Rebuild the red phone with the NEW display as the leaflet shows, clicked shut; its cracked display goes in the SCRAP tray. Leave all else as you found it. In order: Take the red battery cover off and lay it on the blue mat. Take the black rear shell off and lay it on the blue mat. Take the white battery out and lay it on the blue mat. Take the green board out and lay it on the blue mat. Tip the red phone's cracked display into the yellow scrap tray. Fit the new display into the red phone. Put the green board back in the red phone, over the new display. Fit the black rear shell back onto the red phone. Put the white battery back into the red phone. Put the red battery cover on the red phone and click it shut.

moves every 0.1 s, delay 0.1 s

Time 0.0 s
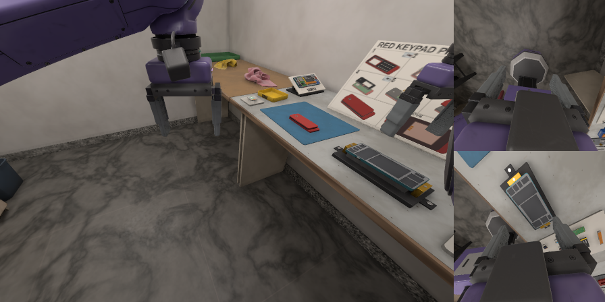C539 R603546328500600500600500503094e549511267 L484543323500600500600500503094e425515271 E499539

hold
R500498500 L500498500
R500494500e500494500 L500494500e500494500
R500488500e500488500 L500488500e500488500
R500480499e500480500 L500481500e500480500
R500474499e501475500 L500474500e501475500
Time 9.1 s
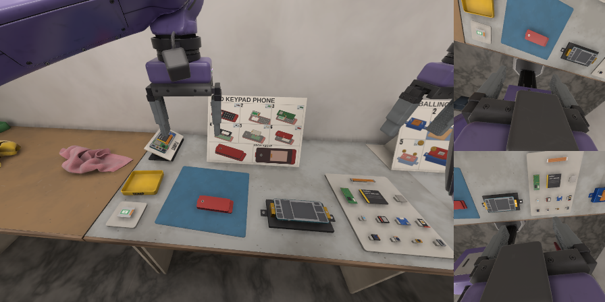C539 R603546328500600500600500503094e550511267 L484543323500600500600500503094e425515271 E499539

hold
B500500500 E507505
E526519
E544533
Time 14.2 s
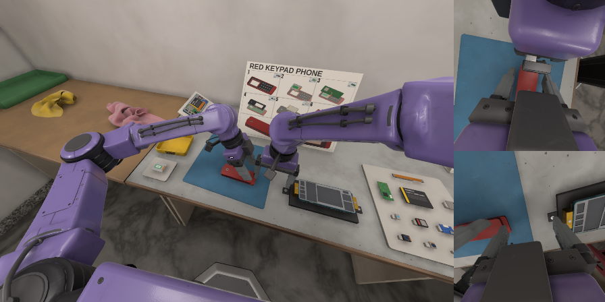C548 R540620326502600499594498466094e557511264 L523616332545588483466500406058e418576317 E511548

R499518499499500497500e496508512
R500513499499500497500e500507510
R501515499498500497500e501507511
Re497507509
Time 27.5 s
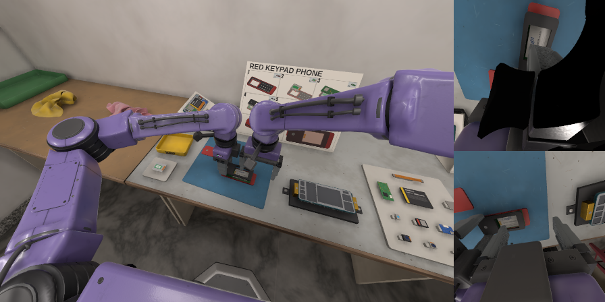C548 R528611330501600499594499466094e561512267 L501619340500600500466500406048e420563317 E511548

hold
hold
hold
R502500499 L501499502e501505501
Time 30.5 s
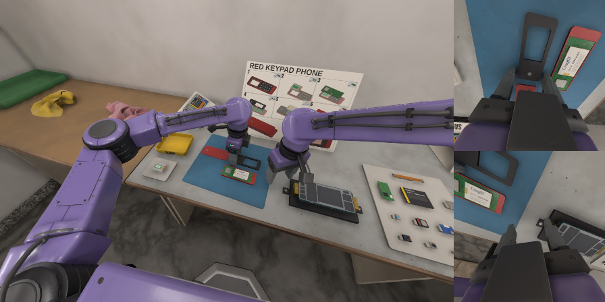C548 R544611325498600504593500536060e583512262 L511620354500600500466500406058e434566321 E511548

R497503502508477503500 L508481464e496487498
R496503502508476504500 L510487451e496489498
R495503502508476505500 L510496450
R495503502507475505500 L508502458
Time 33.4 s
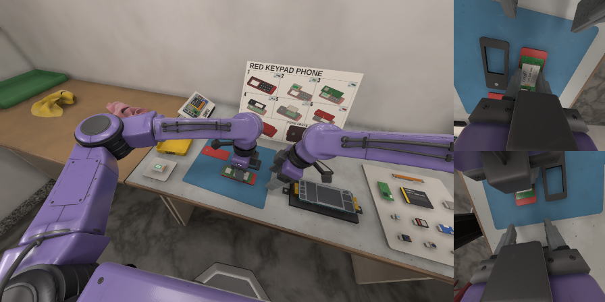C548 R539615326468594512534500594060e610529264 L515622335500600500466500406033e433563320 E511548

L500500500500500500494
L500497500
L499493499e499500500
L496487492
L492483482
L486487468
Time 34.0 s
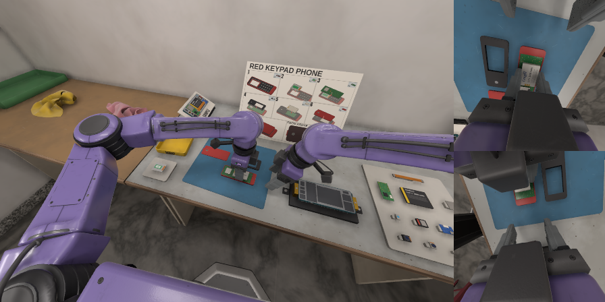C548 R539615326468594512534500594060e610529264 L514619333500600500466500406033e431562320 E511548

L481496459e478492494
L482508462e481501496
L487517473
L493518485
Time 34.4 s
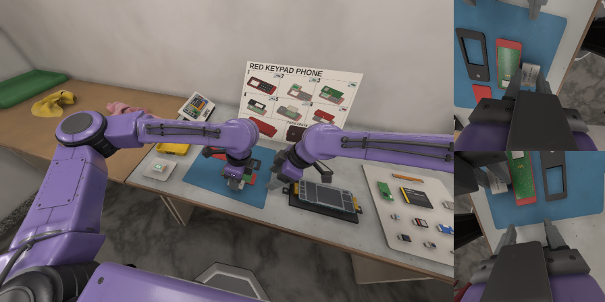C548 R539615326468594512534500594060e610529264 L509619322500600500466500406033e426561319 E511548

L497515493
hold
hold
hold
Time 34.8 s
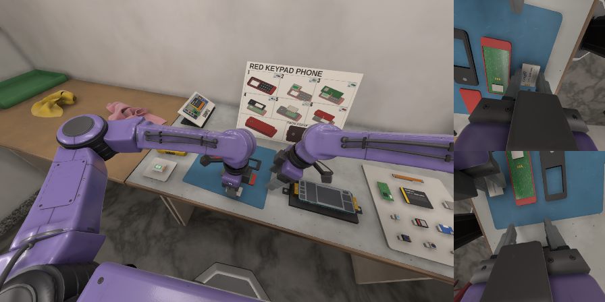C548 R539615326468594512534500594060e610529264 L509623320500600500466500406033e425563319 E511548

L500501500
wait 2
L500500500500501500511
hold
L500499500
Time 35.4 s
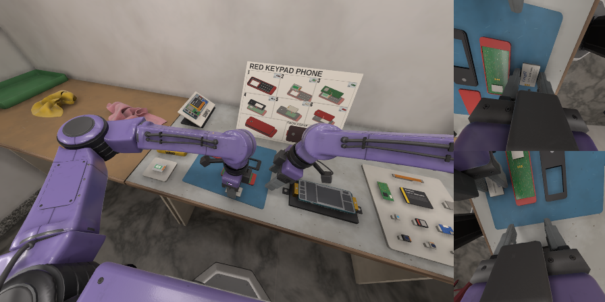C548 R539615326468594512534500594060e610529264 L509623320500600500466500406044e425563319 E511548

L500496500500500500500
L499492501
L498485508
L495480519500499500489
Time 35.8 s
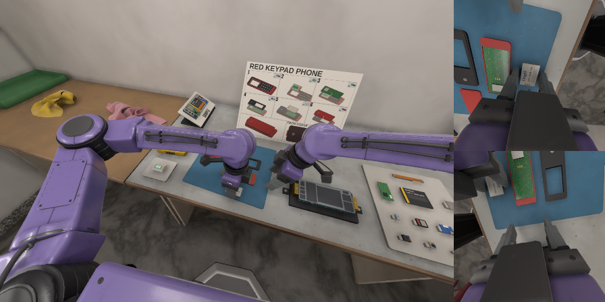C548 R539615326468594512534500594060e610529264 L509622320500600500466500406044e425562318 E511548

L492482535e494498498
L488489547e494505499
L488498548
L489504540
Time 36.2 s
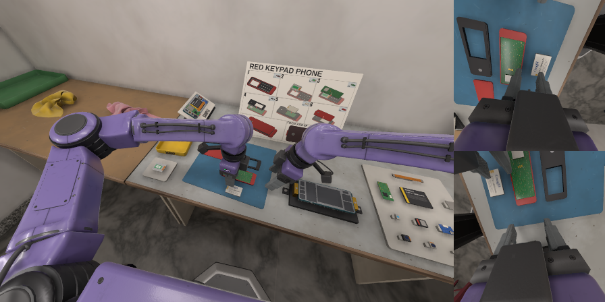C548 R539615326468594512534500594060e610529264 L506617331500600500466500406033e423562318 E511548

L493505526
hold
hold
hold
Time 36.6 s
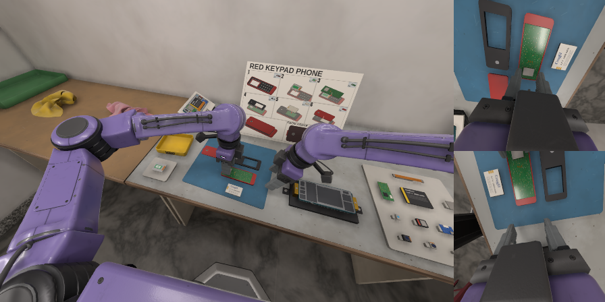C548 R539615326468594512534500594060e610529264 L504618339500600499466500406033e422563318 E511548

hold
L500508499
L501515499
L501515499
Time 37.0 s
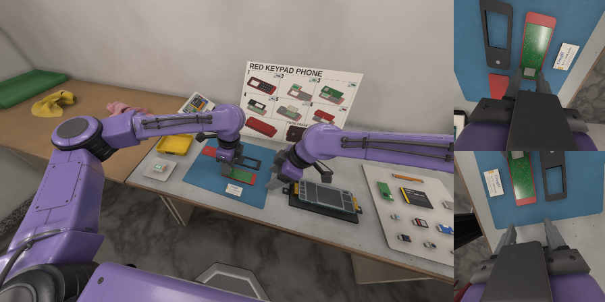C548 R539615326468594512534500594060e610529264 L503620339500600500466500406033e422564318 E511548

hold
hold
hold
hold
L500500500500501500485
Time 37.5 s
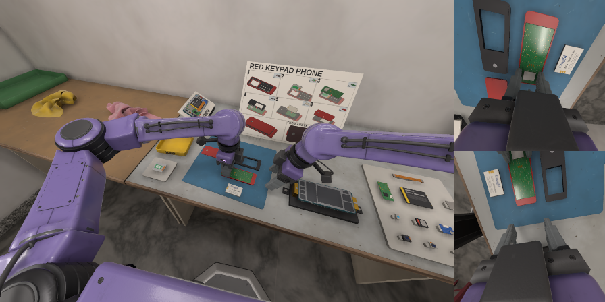C548 R539615326468594512534500594060e610529264 L504622339500600500466500406033e422565318 E511548

hold
hold
hold
L500500500500500500492
L500497500
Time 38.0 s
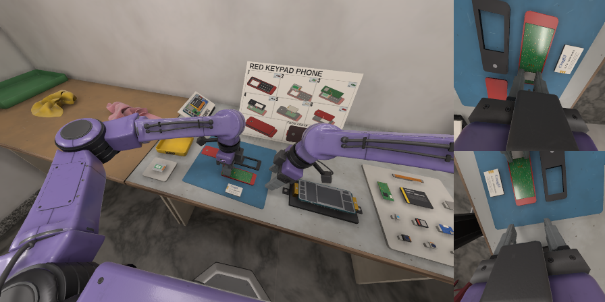C548 R539615326468594512534500594060e610529264 L504622339500600500466500406023e422565318 E511548

L498493500
L491487497e492497497
L481482493
L465484488
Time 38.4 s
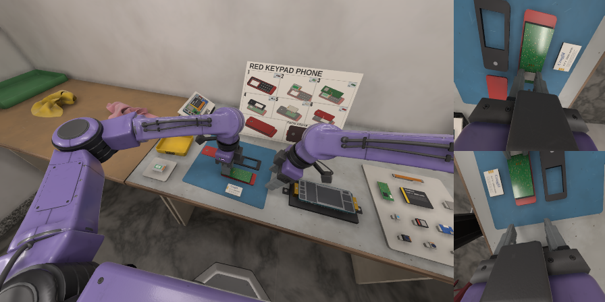C548 R539615326468594512534500594060e610529264 L501619338500600500466500406023e420564317 E511548

L452489483
L443498480e446503473
L443505479e447507470
L454513483e457512474
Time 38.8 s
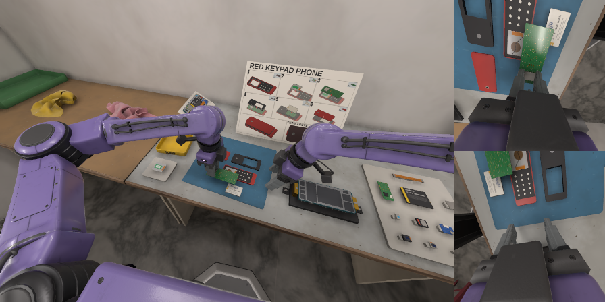C548 R539614326468594512534500594060e610529264 L486617333501600500466501406023e405564310 E511548

L469519488
L484519493
L493515497
hold
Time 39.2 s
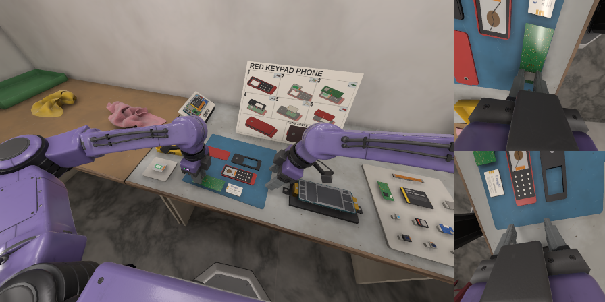C548 R539615326468594512534500594060e610529264 L478622330500600500466500406023e398567305 E511548

hold
L500501500
hold
hold
L500500500500500500510
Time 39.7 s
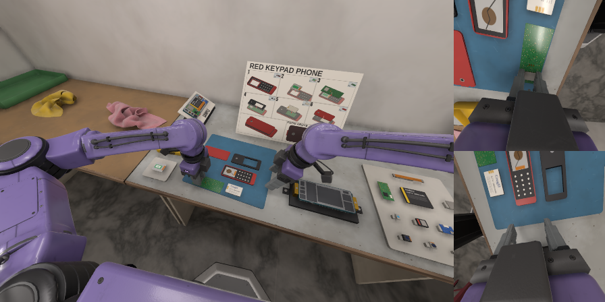C548 R539615326468594512534500594060e610529264 L478623330500600500466500406023e398567305 E511548

hold
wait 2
R495499502501500502500 L500498500
R485498506502500505500 L500495500
R473497510503500509500 L500485500
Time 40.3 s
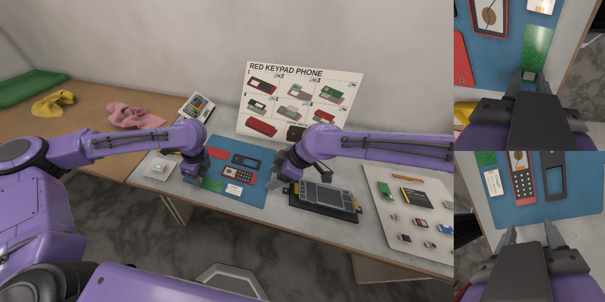C548 R538614327466593512534500594060e610530265 L478623330500600500466500406033e398567305 E511548

R463498514505500512500 L500472501
R461502515505500512500 L502457507500499500512
R467508512504500509500 L505445516500498500500e509476503
R478511508502500506500 L508440526500497500500e517474507
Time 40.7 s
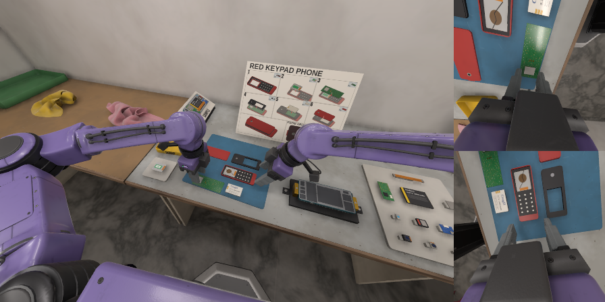C548 R528614330456589516534500594060e607532270 L478614331500600500466500406044e399562305 E511548

L511441536500496500500e523474510
R495504502 L511448539500496500500
L510457535500496500500
L507470526
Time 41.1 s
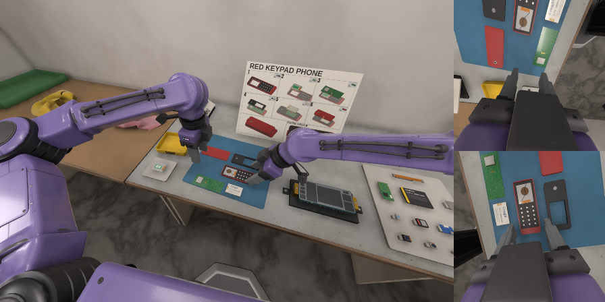C548 R524617332453587517534500594060e606533272 L481594343500600499471499404045e406554308 E511548

L504483515
hold
L501498502501500500500
hold
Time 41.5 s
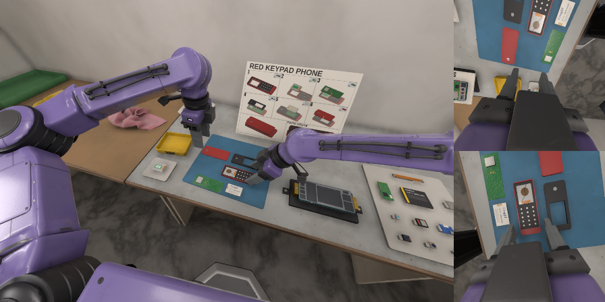C548 R524617332453587517534500594060e606533272 L482590346500600499472499404045e409551309 E511548

hold
L500500500
R499505500
R497514500
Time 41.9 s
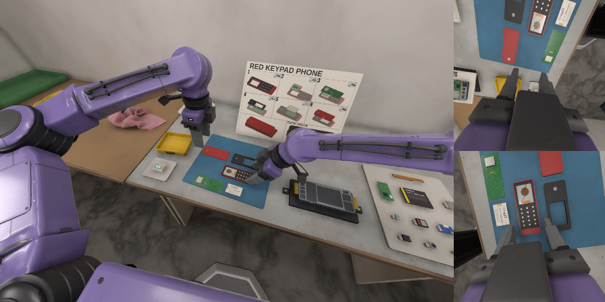C548 R524617332453587517534500594060e606533272 L482590347500600500472500404045e409551309 E511548

R496518500500501500500
R497514500
hold
hold
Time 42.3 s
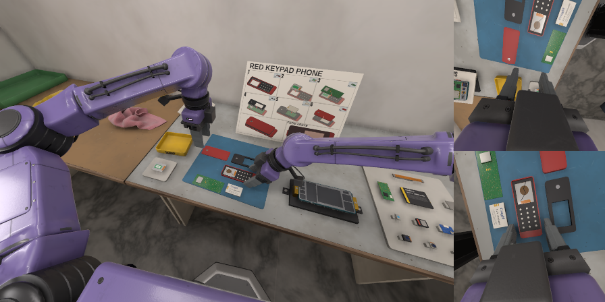C548 R523622332453587517535500594060e605534274 L482590347500600500472500404045e409551309 E511548

R500501500
hold
hold
R500500500500500500460
R500500500500500500460
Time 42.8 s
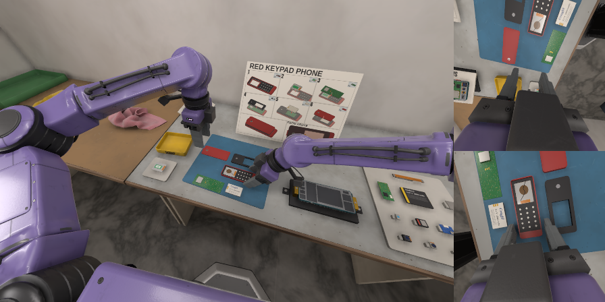C548 R523622332453587517535500594051e604534275 L482590347500600500472500404045e409551309 E511548

R500500500500500500460
R500500500500500500490
R500498500500500500490
R500494500500500500490
R500485500
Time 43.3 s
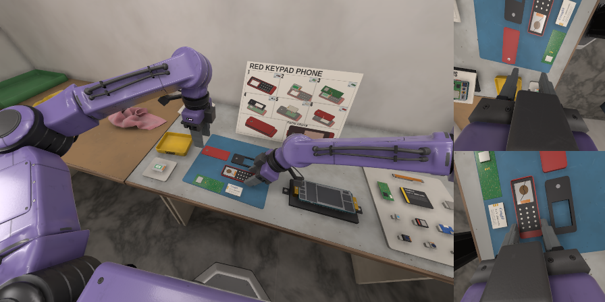C548 R523621332453587517535500594047e604534274 L482590347500600500472500404045e409551309 E511548

R500473500e505494490
R504460499e509492484
R511449498e514491477
R522444495e520492470
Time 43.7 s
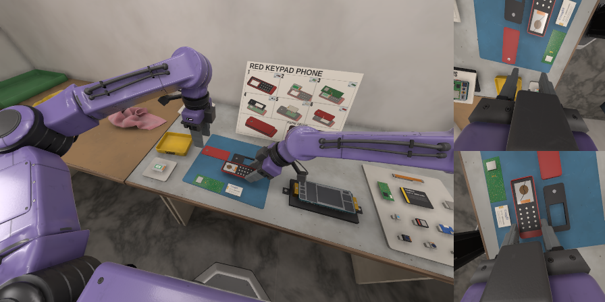C548 R524611332453587517535500594047e607531270 L482590347500600500472500404045e409551309 E511548

R534446493500499500500e527497464
R546454490e532504460
R556463489e534511458
R561471488e534516458
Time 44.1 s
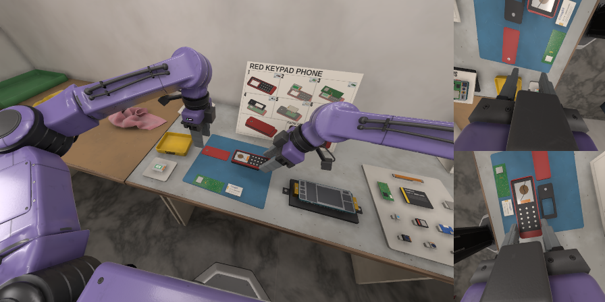C548 R539594329453587517534500594047e617532258 L482590347500600500472500404045e409551309 E511548

R563478487 L500499500
R558484488
R549489490
R534493493499499499500
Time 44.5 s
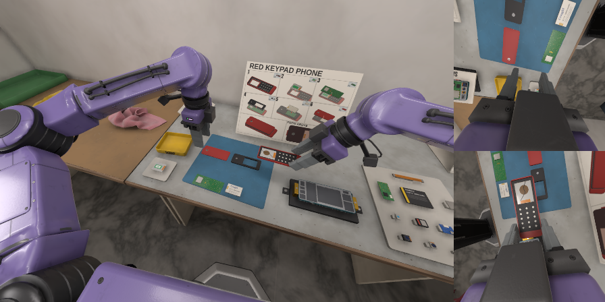C548 R556588326453586517534500594047e626538246 L482590347500600500472500404045e409551309 E511548

R520496496
hold
R503499499500500500500
hold
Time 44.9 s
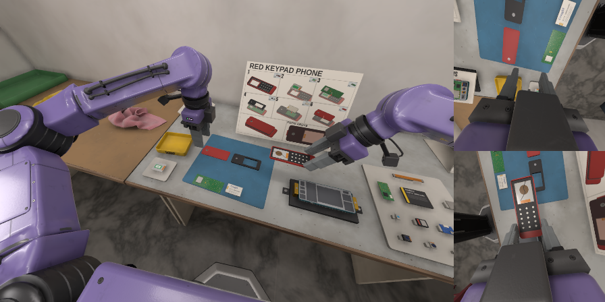C548 R560588325453587516533500594047e627539243 L482590347500600500472500404045e409551309 E511548

hold
hold
B500500502
B500500510
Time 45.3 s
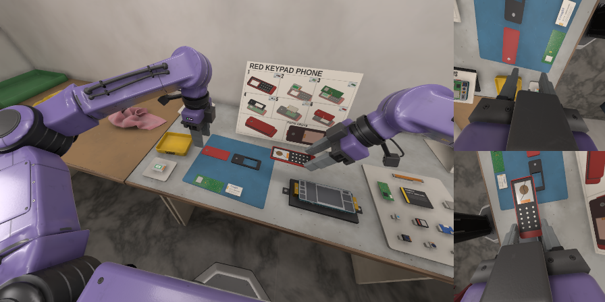C548 R560588325453587517534500594047e628539243 L482590347500600500472500404045e409551309 E511548

B500500522
R499500500 B500500534
R498500501 L498500500 B500500544
L498500500 B500500553
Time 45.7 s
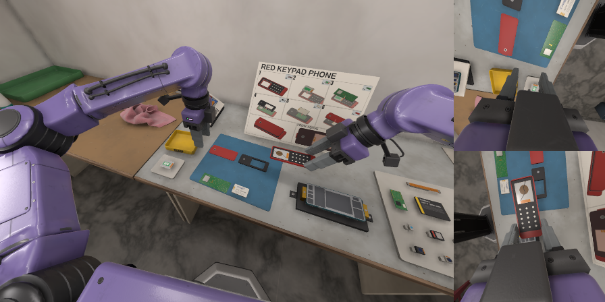C548 R560588325453587517534500594047e627539243 L482590347500600500472500404045e409551309 E511548

B500500561
R499500500 B500500568
L499500500500499500500 B500500573
R499500500500499500500 B500500577
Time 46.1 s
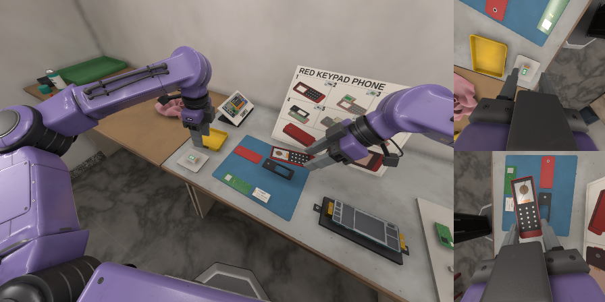C548 R560588325453587517534500594047e627539243 L482590347500600500472500404045e409551309 E511548

B500500579
R499499500 L499500499 B500500579
B500500578
B500500575
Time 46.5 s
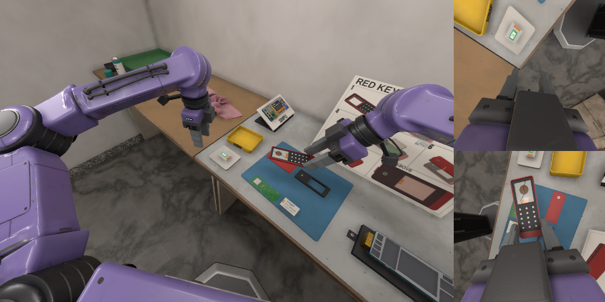C548 R559588325453587516533500594047e627539244 L482590346500600500473500404045e409551309 E511548

B500500571
B500500564
L501500500 B500500557
R501500499 B500500548
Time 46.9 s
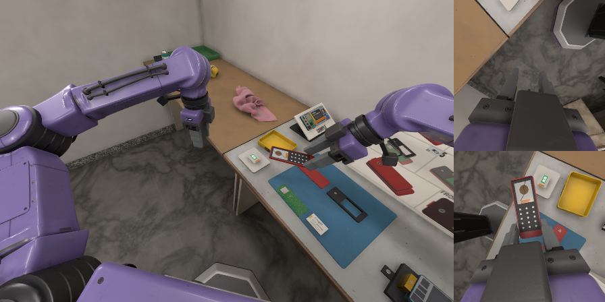C548 R559588325453587516533500595047e627539244 L482590346500600500473500404045e409551309 E511548

B500500538
B500500527
L501499500 B500500516
R502500499500501500500 L502499500500501500500
